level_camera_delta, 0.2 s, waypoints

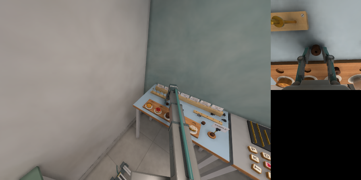R 374 770 726, 0 100 0, 79 0 -62, 39. Base. Camera 795, 0 62 78, 100 0 0

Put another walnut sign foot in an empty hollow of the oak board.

R500500500500500500483 B500500500
